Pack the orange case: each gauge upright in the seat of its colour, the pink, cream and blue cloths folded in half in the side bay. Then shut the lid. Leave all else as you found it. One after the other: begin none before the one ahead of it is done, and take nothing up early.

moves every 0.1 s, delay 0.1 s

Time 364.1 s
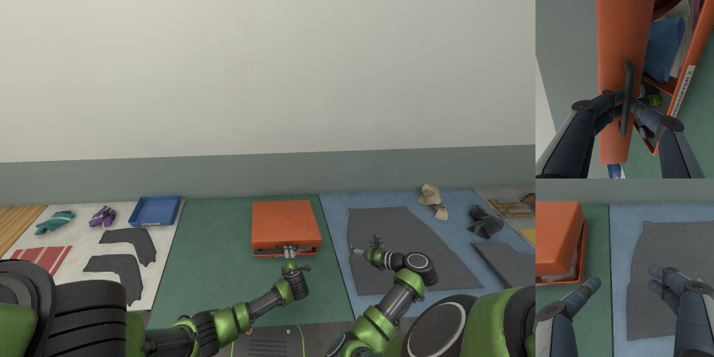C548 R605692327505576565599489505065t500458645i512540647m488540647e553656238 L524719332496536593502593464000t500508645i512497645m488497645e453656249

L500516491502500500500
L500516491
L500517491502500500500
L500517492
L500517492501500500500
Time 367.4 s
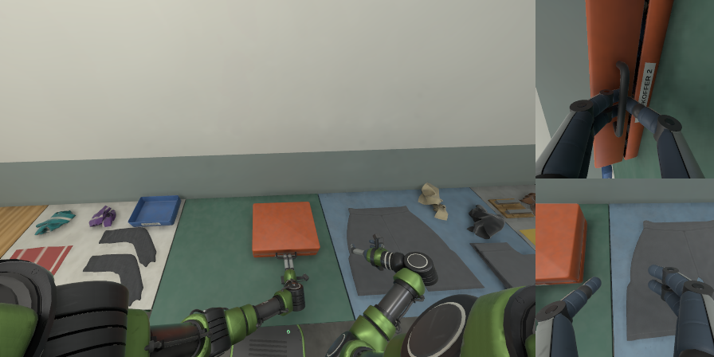C548 R605692328505576565599489505065t500458645i512540647m488540647e553656239 L525736329496531595502595469000t500505644i512494646m488494646e461655252

L498506496
L498506496
L498506496501500501500m500508496
L498506496
L499499499500500500500t500496498i500507498m500505498
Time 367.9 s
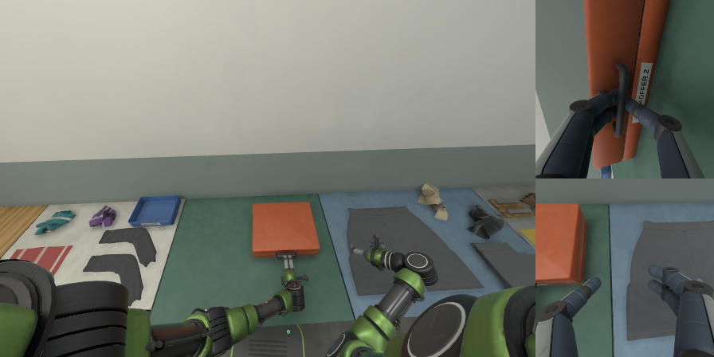C548 R605695325505576565599489505065t500458645i512540647m488540647e552660236 L525741327496530595501595470000t500504644i512494646m488494646e462658250

hold
Li500507497
Lt500495498i500507497m500506498
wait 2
L499499497t500497499i500503499m500503499
L499498497t500500499i500501500m500500499
L499498496t500501500i500499500m500498500
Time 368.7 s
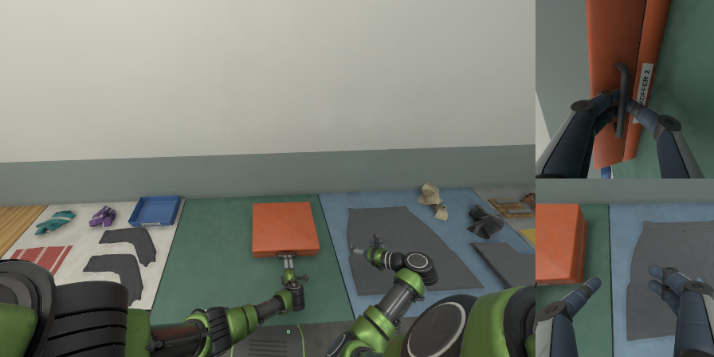C548 R605695325505576565599489505065t500458645i512540647m488540647e552660236 L525740327496531595502595469000t500505644i512495647m488495646e462658250

L499497496t500502500i500497500m500497500
L499497494t500503500i500496500m500496500
L499497494t500507500i500491500m500493500
L499497492t500514500i500485499m500486500
L499497491t500515500i500486499m500486500
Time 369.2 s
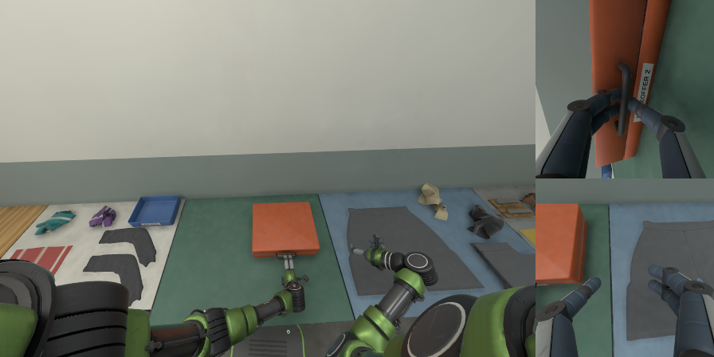C548 R605692328505576565599489505065t500458645i512540647m488540647e553656238 L525736328496531595502595469006t500512645i512488647m488488646e461655252

L498497488t500509500i500493499m500493500
L498496485t500502500i500499500m500499500
L499494481
L500493479
L500494483
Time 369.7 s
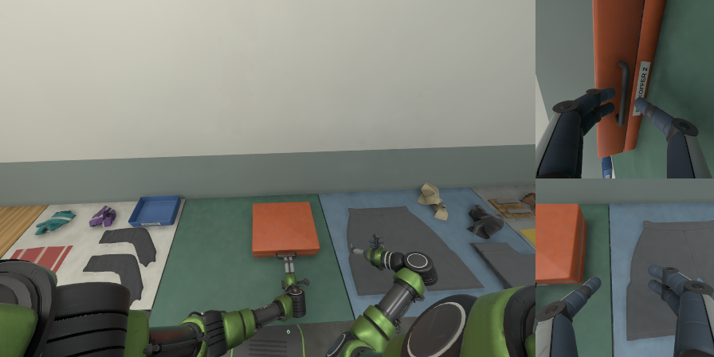C548 R605695325505576565599489505065t500458645i512540647m488540647e552660236 L525738321496531595501595469025t500522645i512479646m488480646e458659247

hold
hold
hold
hold
hold
hold
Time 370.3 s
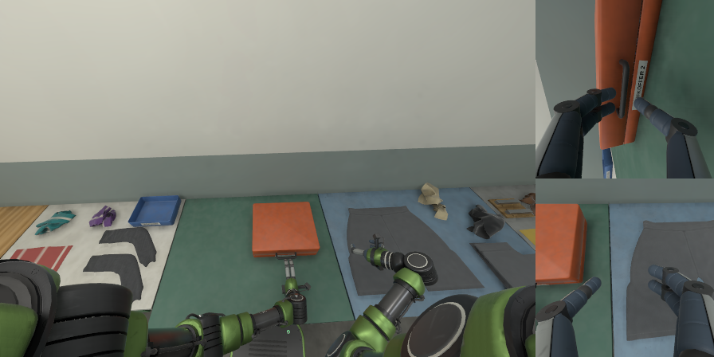C548 R605695325505576565599489505065t500458645i512540647m488540647e552660236 L525737317496531595501595469024t500522645i512480646m488480646e457659247

L499500500
L500501500
hold
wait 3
L500495495t500509500i500490500m500490500
L500490490t500518500i500482500m500482500
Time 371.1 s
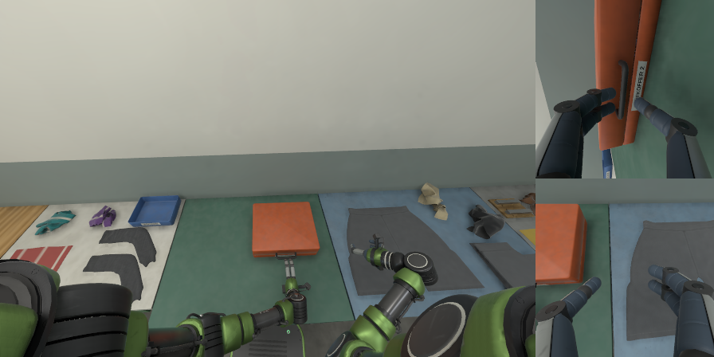C548 R605695325505576565599489505065t500458645i512540647m488540647e552660236 L525737318496531595501595469025t500522645i512480646m488480646e457659247

L500482483t500518500i500481500m500481500
L499477477
L497473473i500494500
L493472471
L488473472
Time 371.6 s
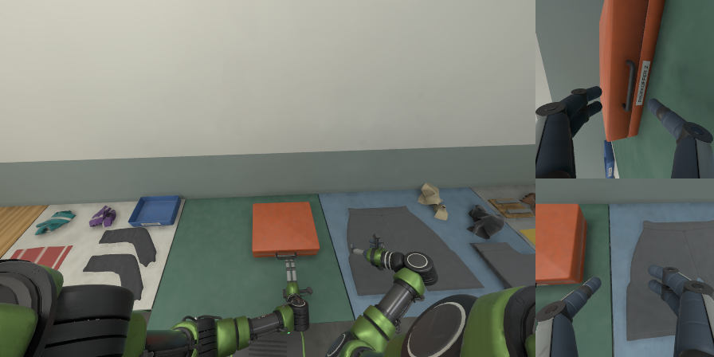C548 R605695325505576565599489505065t500458645i512540647m488540647e552660236 L525731311496531595501595469063t500540645i512460646m488461646e452660245

L484474473
L479476475
L477477476
L476479479
L477481481
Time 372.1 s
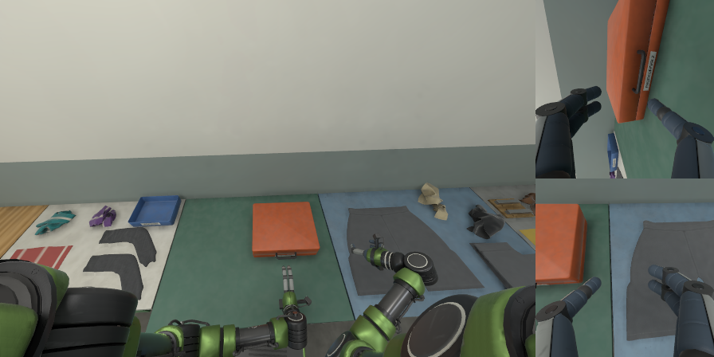C548 R605695325505576565599489505065t500458645i512540647m488540647e552660236 L519720300496531595502595469064t500541645i512460646m488460646e438659242

L480485484
L483488487
L486491490
L490493493
L493496495
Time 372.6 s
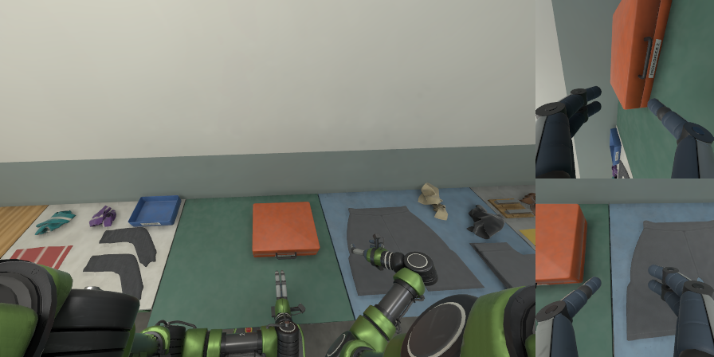C548 R605695325505576565599489505065t500458645i512540647m488540647e553660236 L512715295496531595502595469064t500541645i512460646m488460646e431659242

hold
hold
hold
hold
hold
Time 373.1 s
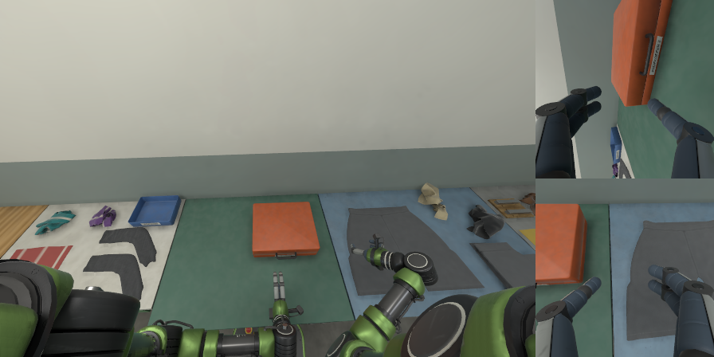C548 R605695325505576565599489505065t500458645i512540647m488540647e553660236 L511714294496531595502595469064t500541645i512460646m488460646e430658242

hold
hold
hold
hold
hold
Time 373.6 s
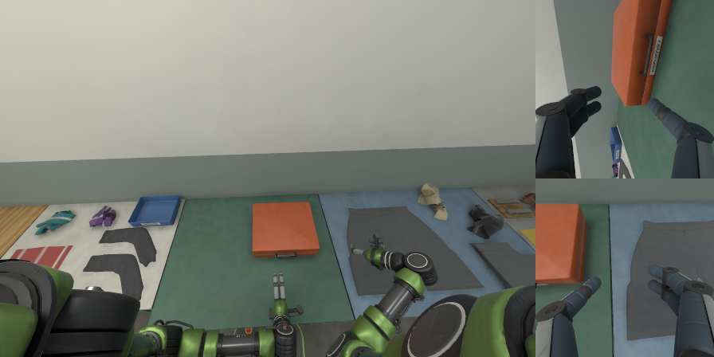C548 R605695325505576565599489505065t500458645i512540647m488540647e553660236 L511714294496531595502595469064t500541645i512460646m488460646e430658242

done
